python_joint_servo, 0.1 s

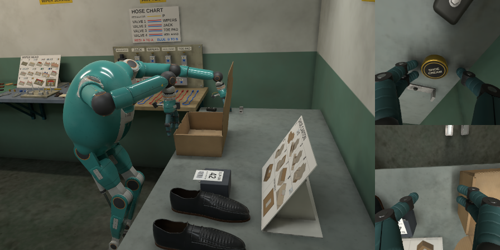R joints 86 76 -52 109 96 -98 -37, 466 -272 187, -1 0 -100, 0 100 0, 72, tips 0 -45 146, 12 44 147, -12 44 147. L joints 73 66 -56 49 82 -64 -75, 634 525 19, 27 6 -96, -27 96 -1, 71, tips 0 45 145, 12 -44 146, -12 -44 147. Torso joints 437. Base. Camera 867 -1546 735, -23 90 -37, 97 23 -6
right.servo_j([1.496, 1.334, -0.915, 1.896, 1.667, -1.708, -0.650])
right.gripper.move(0.072)
right.move_thumb(0.000, -0.045, 0.146)
right.move_index(0.012, 0.044, 0.147)
right.move_middle(-0.012, 0.044, 0.147)
left.servo_j([1.266, 1.150, -0.974, 0.857, 1.436, -1.121, -1.310])
left.gripper.move(0.071)
left.move_thumb(0.000, 0.045, 0.145)
left.move_index(0.012, -0.044, 0.146)
left.move_middle(-0.012, -0.044, 0.147)
torso.move(0.437)
base.move(0.000, 0.000, 0.000)

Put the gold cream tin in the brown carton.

right.servo_j([1.498, 1.331, -0.915, 1.893, 1.667, -1.710, -0.650])
left.servo_j([1.264, 1.142, -0.978, 0.846, 1.431, -1.117, -1.313])
left.gripper.move(0.061)
left.move_thumb(0.000, 0.037, 0.145)
left.move_index(0.012, -0.036, 0.146)
left.move_middle(-0.012, -0.036, 0.147)
